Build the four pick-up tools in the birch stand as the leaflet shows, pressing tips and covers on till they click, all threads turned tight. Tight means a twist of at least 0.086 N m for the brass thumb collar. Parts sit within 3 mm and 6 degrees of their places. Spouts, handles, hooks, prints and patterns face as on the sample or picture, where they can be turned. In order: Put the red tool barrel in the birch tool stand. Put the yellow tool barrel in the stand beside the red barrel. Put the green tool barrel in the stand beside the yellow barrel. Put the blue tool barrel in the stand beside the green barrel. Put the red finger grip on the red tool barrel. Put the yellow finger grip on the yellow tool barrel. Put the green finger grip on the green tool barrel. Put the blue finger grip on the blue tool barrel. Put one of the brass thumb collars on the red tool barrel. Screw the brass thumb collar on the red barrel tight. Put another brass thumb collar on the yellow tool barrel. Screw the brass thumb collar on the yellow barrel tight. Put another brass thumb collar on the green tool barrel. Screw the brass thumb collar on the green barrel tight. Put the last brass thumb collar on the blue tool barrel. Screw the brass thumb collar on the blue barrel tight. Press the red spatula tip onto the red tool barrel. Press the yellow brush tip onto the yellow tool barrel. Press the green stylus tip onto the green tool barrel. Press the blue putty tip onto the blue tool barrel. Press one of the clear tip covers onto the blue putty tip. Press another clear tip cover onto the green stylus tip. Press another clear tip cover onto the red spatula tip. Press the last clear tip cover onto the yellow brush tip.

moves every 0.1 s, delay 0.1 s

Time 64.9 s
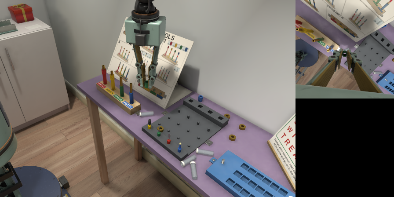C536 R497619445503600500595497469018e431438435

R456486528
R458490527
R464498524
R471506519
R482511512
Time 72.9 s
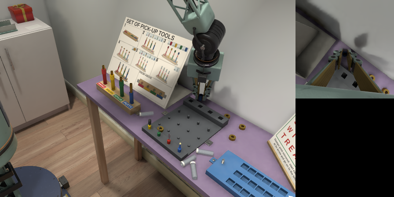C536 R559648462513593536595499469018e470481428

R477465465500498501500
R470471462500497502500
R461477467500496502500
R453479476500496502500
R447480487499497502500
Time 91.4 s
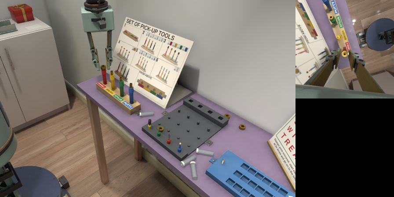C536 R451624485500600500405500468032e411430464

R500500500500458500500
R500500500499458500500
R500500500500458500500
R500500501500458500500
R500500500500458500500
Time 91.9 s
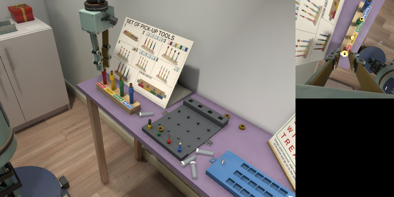C536 R451624485500600500454500411032e411430464

R500500501500458500500
R500500500500458500500
R500500500500458500500
R500500500500459500500
R500500500500459500500
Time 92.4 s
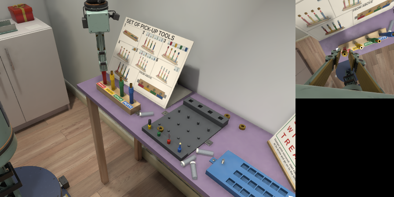C536 R451624485500600500529500404032e411430464

R500500500500458500500
R500500500500458500500
R500500500500458500500
R500500500500458500500
R500500500500458500500
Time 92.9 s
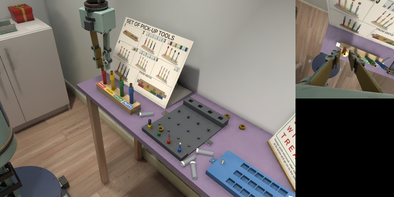C536 R451624485500600500587500451032e411430464

R500500500500458500500
R500500500500458500500
R500500500500458500500
R500500500500458500500
R500500500500458500500
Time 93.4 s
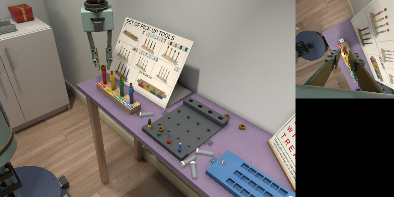C536 R451624485500600500598500517032e411430464

R500500500500458500500
R500500500500458500500
R500500500500458500500
R500500500500458500500
R500500500500459500500
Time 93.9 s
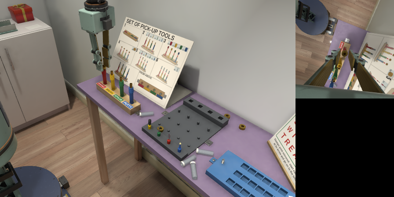C536 R451624485500600500552500585032e411430464

R500500500500458500500
R500500499500458500500
R500500499500462500500
R500500500501477500500
hold
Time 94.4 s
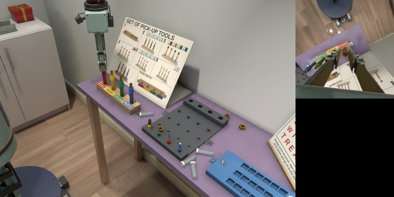C536 R451624485500600500483500599032e411430464

hold
R500500500500500500468
hold
hold
hold
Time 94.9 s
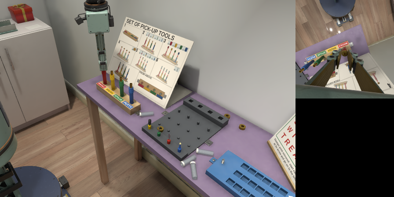C536 R451624485500600501481499598024e411430464

hold
hold
R500500500500517500500
R500500500500534500500
R500500500500542500500
R500500500500542500500
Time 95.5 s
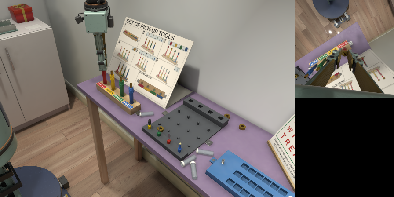C536 R451624485500600500497500600023e411430464

R500500500500542500500
R500500500500542500500
R500500500500542500500
R500500500500542500500
R500500500500542500500
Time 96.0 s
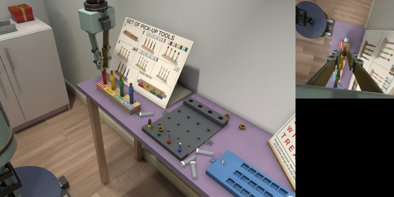C536 R451624485500600500572500569023e411430464

R500500500500542500500
R500500500500542500500
R500500500500541500500
R500500500500541500500
R500500500500542500500
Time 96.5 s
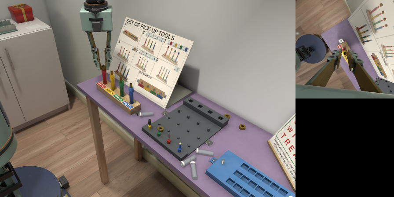C536 R451624485500600500600500500023e411430464

R500500500500542500500
R500500500500542500500
R500500500500542500500
R501500500500542500500
R501500500500542500500
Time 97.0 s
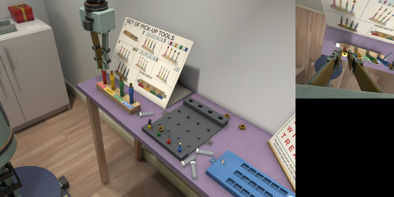C536 R451624485500600500572500431023e411430465

R500500500500542500500
R500500500500542499500
R500500500500541499500
R500500500500541500500
R500500500500542500500
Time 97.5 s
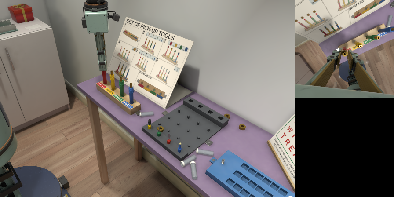C536 R451624485500600500504500400023e411430464

R500500500500542500500
R500500500500542500500
R500500500500542500500
R500500500500542500500
R500500500500542500500
